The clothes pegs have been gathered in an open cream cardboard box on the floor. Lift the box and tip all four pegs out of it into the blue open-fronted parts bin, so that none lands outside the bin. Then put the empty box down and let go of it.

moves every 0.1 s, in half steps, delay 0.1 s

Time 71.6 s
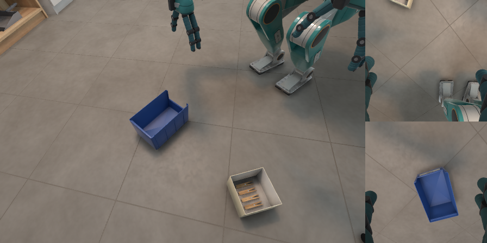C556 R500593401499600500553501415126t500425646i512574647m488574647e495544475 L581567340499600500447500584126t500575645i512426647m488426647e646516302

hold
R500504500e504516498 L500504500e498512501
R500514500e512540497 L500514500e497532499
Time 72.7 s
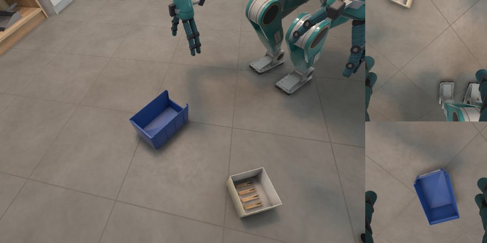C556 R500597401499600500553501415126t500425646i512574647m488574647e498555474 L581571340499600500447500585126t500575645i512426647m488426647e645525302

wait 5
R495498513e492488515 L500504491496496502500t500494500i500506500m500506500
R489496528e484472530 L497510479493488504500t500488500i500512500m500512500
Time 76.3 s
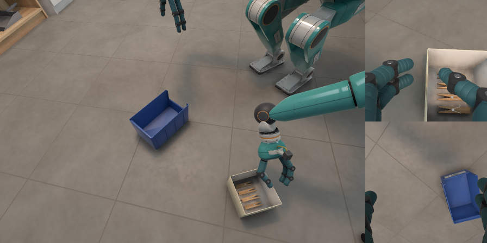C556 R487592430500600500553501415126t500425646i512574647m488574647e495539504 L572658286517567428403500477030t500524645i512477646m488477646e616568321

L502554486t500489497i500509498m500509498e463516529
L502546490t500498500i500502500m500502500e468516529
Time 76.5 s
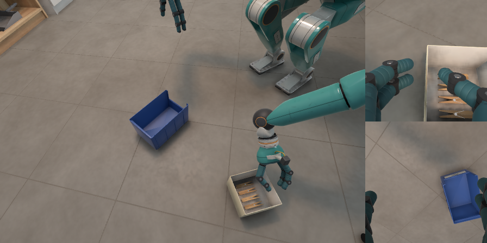C556 R487592430500600501553501415126t500425646i512574647m488574647e495539504 L572664285518567428403500477032t500525645i512476646m488476646e611570323

L501534493t500497500i500502500m500502500e477514525
L500520496t500490497i500508498m500508498e486508516
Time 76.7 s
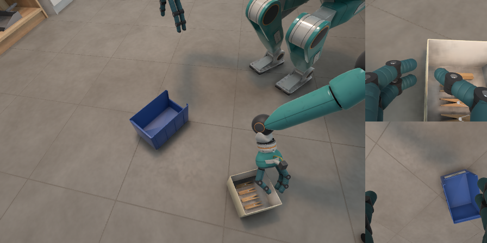C556 R487592430500600500553501415126t500425646i512574647m488574647e495539504 L572670283518567428403500477020t500519644i512481645m488481645e608572327

L502510499t500499500i500501500m500501500e494504505
Lt500492497i500507498m500507498e498502501
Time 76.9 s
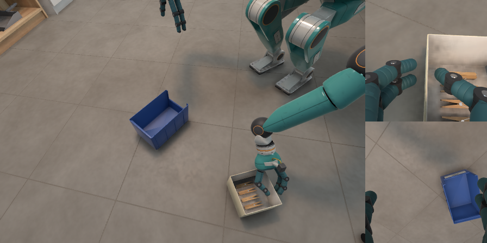C556 R487592430500600501553501415126t500425646i512574647m488574647e495539504 L572672283517567428403500477019t500518644i512481646m488481646e606573329

L500500500t500506503i500497502m500497502
hold
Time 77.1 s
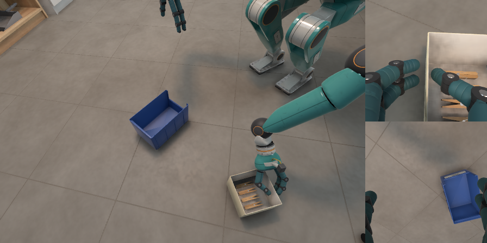C556 R487592430500600501553501415126t500425646i512574647m488574647e495540504 L572673283517567428403500477014t500515643i512484645m488484645e606573329

Lt500501503i500500502m500500502
Lt500497501i500504501m500504501
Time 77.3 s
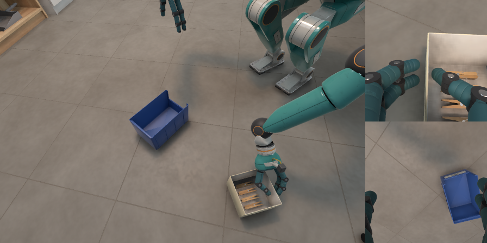C556 R487592430500600500553501415126t500425646i512574647m488574647e495539504 L572672283517567428403500477017t500517645i512483646m488483646e606573329

Lt500495500i500505500m500505500
Lt500494500i500506500m500506500
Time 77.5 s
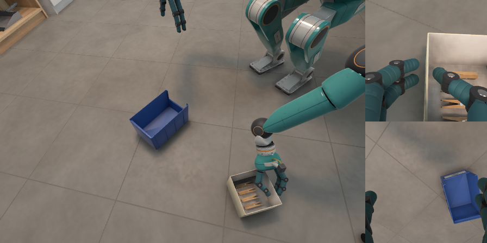C556 R487592430500600500553501415126t500425646i512574647m488574647e495539504 L572672283517567428403500477015t500516646i512484647m488484647e606573329

Lt500494500i500506500m500506500
Lt500494500i500506500m500506500
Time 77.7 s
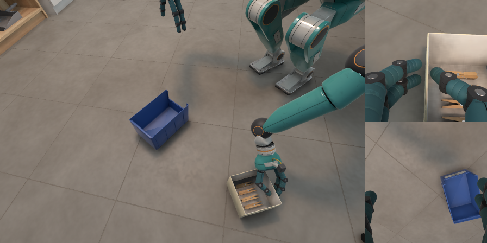C556 R487592430500600500553501415126t500425646i512574647m488574647e495539504 L572672283517567428403500477009t500513646i512487647m488487647e606573329

Lt500494500i500506500m500506500
Lt500498499i500501499m500501499
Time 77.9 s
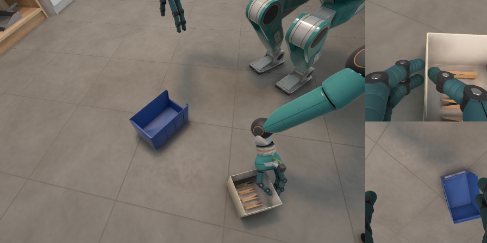C556 R487592430500600500553501415126t500425646i512574647m488574647e495539504 L572672283517567428403500477002t500510646i512491647m488491647e606573329

Lt500491495i500507496m500507496
Lt500482490i500514493m500514493
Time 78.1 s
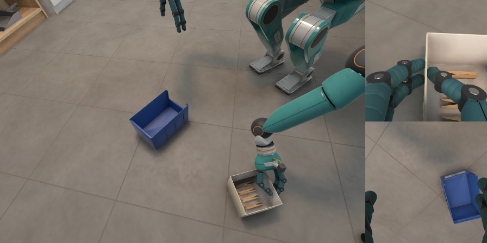C556 R487592430500600500553501415126t500425646i512574647m488574647e495539504 L572672283517567428403500477000t500509646i512491647m488492647e606573329

Lt500477486i500518491m500518491
hold
Li500518491
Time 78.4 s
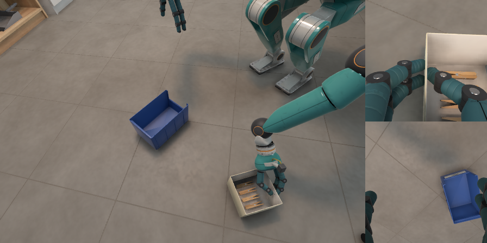C556 R487592430500600500553501415126t500425646i512574647m488574647e495539504 L572672283517567428403500477000t500507645i512493646m488493646e606573329

hold
hold
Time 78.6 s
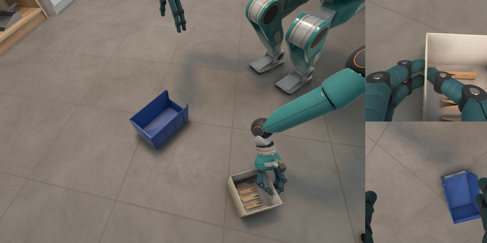C556 R487592430500600500553501415126t500425646i512574647m488574647e495539504 L572672283517567428403500477000t500507645i512493646m488493646e606573329

L500492500
L500482500e500482482
L499466498e500466469
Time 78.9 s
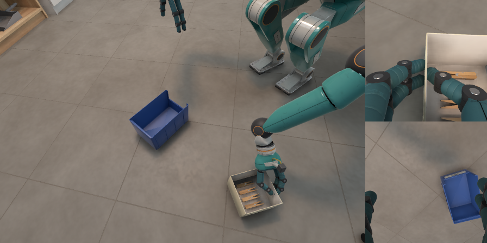C556 R487592430500600501553501415126t500425646i512574647m488574647e495539504 L572672283517567428403500477000t500507645i512493646m488493646e606572328

L499450498e508458458
L500432500501496502500e517448449
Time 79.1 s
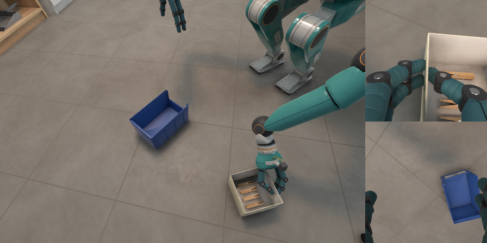C556 R487592430500600500553501415126t500425646i512574647m488574647e495539504 L572668283517567428403500477000t500507645i512493646m488493646e606569325

L501416502503494501500
L501404502508490503500
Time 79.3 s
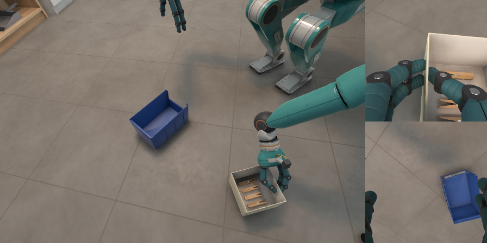C556 R487592430500600500553501415126t500425646i512574647m488574647e495539504 L572661283518567428403500476000t500507645i512493646m488493646e608563320

L495398504516484506500
L480408519521478507500
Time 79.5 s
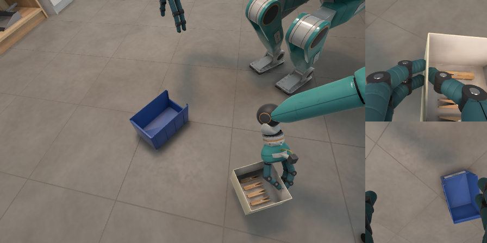C556 R487592430500600500553501415126t500425646i512574647m488574647e495539504 L572651283519569430404500473000t500507645i512493646m488493646e611556314

L465426537524476508500
L446446553525478510500
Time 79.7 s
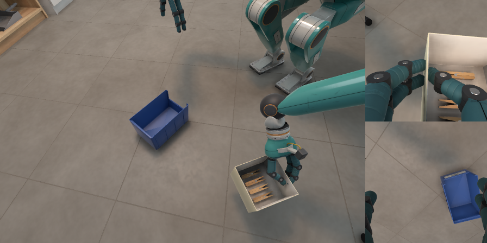C556 R487592430500600500553501415126t500425646i512574647m488574647e495539504 L571641285522575438406499466000t500507645i512493646m488493646e613548309

L433458564526480512500
L428470571524482513500e458492509
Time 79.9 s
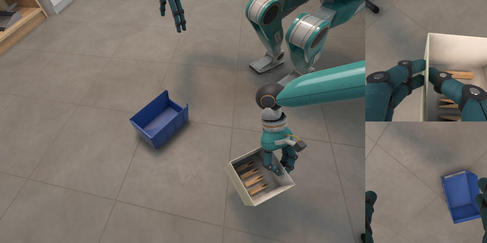C556 R487592430500600500553501415126t500425646i512574647m488574647e495539504 L565635291524581447409499458000t500507645i512493646m488493646e612545308

L429478573521484512500
L427482574520484513500
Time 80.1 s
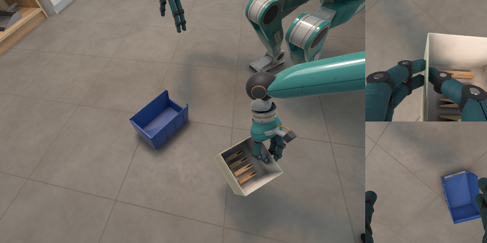C556 R487592430500600501553501415126t500425646i512574647m488574647e495539504 L557631299523587457412499452000t500507645i512493646m488493646e608545309

L427486574520484513500
L425490574520486513500
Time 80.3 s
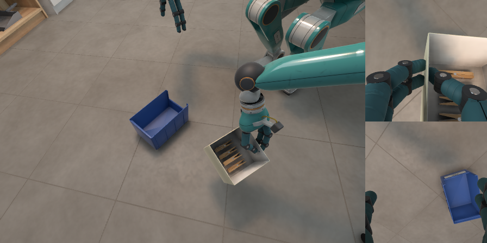C556 R487592430500600501553501415126t500425646i512574647m488574647e495539504 L550629308522591465416499446000t500507645i512493646m488493646e603545311

L427494574518486514500
L427496574518486514500
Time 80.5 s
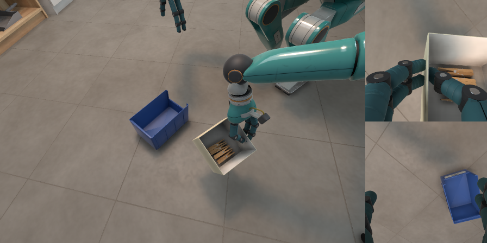C556 R487592430500600501553501415126t500425646i512574647m488574647e495539504 L541628316519594473419500442000t500507645i512493646m488493646e598547314

L427498574516488514500
L427500574516488514500
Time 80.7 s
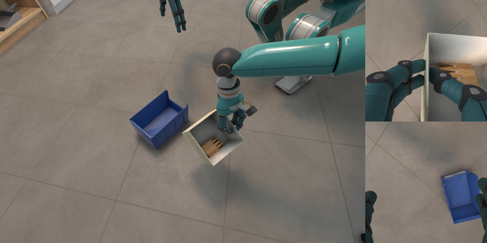C556 R487592430500600501553501415126t500425646i512574647m488574647e495539504 L533628325516597480422500437000t500507645i512493646m488493646e593549318

L428500575517488516500
L428500575517488516500
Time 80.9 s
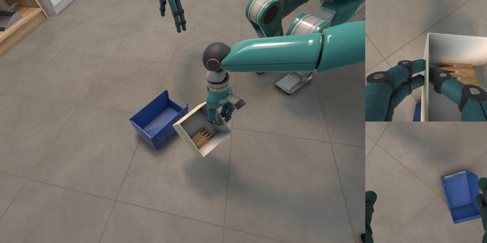C556 R487592430500600501553501415126t500425646i512574647m488574647e495539504 L525628333512598487425500434000t500507645i512493646m488493646e588550322

L427500574515488517500
L428502575515488517500
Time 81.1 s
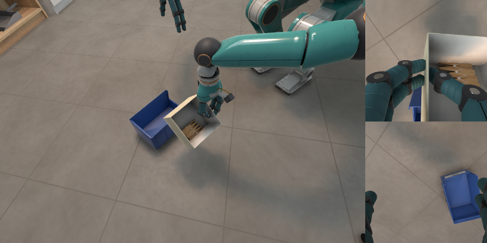C556 R487592430500600501553501415126t500425646i512574647m488574647e495539504 L517628341506600494428500431000t500507645i512493646m488493646e584552327

L428504575516488519500
L428504575516488519500
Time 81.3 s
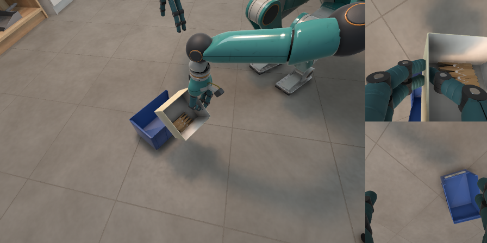C556 R487592430500600501553501415126t500425646i512574647m488574647e495539504 L509629350501600499431500427000t500507645i512493646m488493646e579554332

L428504575516488519500
L428506575515488522500
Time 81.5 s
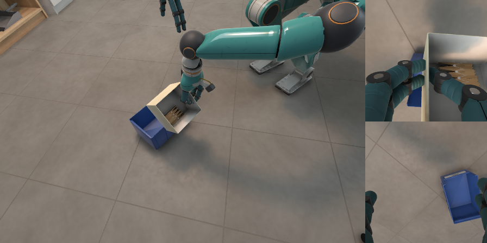C556 R487592430500600501553501415126t500425646i512574647m488574647e495539504 L501629358494600506435500424000t500507645i512493646m488493646e575555337

L430508574516490523500
L430510574517490525500
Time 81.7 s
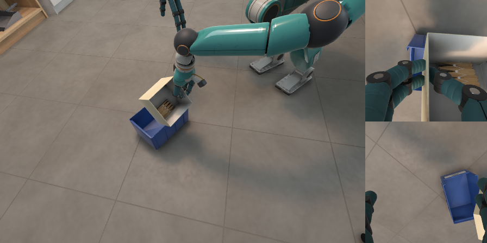C556 R487592430500600501553501415126t500425646i512574647m488574647e495539504 L493630367486598511438500421000t500507645i512493646m488493646e572556344

L431512574518488527500i500516492m500518491
L434514570519488529500
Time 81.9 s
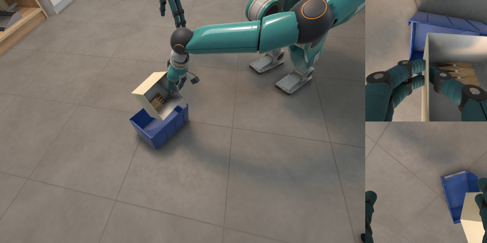C556 R487592430500600501553501415126t500425646i512574647m488574647e495539504 L485631375477596517441500419000t500507645i512493646m488493646e569557350

L441516562518490531500
L457516548518492531500
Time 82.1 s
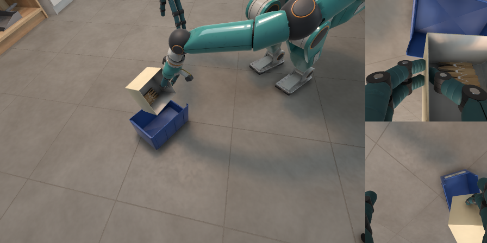C556 R487592430500600501553501415126t500425646i512574647m488574647e495539504 L477632383467592522445500416000t500507645i512493646m488493646e567559356

L475514530516494528500
L489510514512496521500
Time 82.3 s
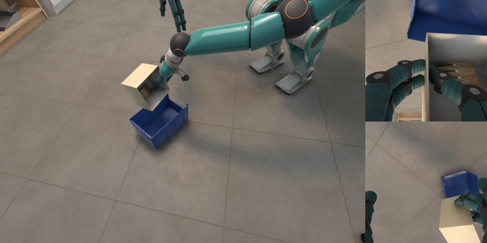C556 R487592430500600501553501415126t500425646i512574647m488574647e495539504 L472634389456586527448500415000t500507645i512493646m488493646e568561360

L497506504507498514500
hold
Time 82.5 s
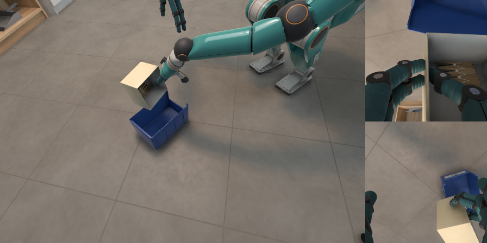C556 R487592430500600500553501415126t500425646i512574647m488574647e495539504 L470635391449581530449500414000t500507645i512493646m488493646e570564360

hold
hold
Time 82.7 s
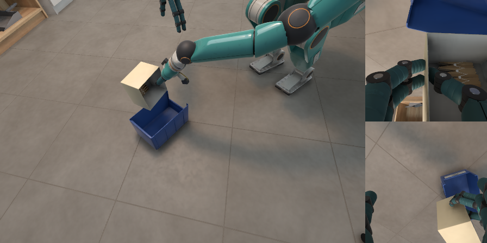C556 R487592430500600500553501415126t500425646i512574647m488574647e495539504 L470635391447579531449500414000t500507645i512493646m488493646e571565359

hold
L502502499503500505500
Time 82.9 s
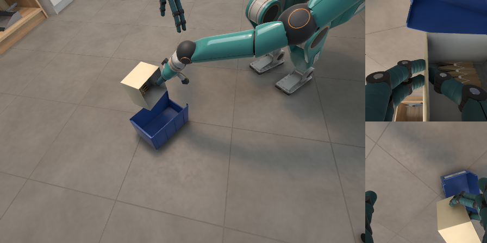C556 R487592430500600500553501415126t500425646i512574647m488574647e495539504 L470635391447579531449500414000t500507645i512493646m488493646e571565359

L501506497505500511500
L502510495510498520500
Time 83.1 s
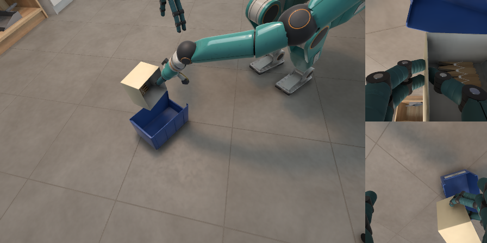C556 R487592430500600500553501415126t500425646i512574647m488574647e495539504 L470636391446578532449500414000t500507645i512493646m488493646e572566359

L502512495511498528500
L505514493513496531500
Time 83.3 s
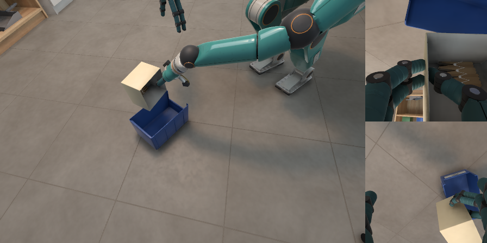C556 R487592430500600500553501415126t500425646i512574647m488574647e495539504 L470636390440573534450499414000t500507645i512493646m488493646e574569358

L505510491514496533500
L507510488513496531500
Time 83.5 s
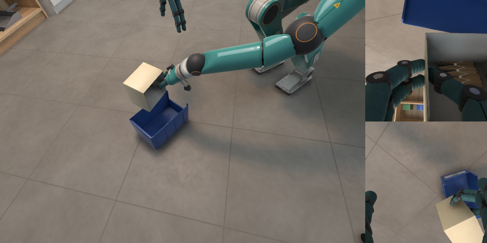C556 R487592430500600500553501415126t500425646i512574647m488574647e495539504 L470638390432564537451498413000t500507645i512493646m488493646e579573357

L508508489512496530500
L508506494512496525500
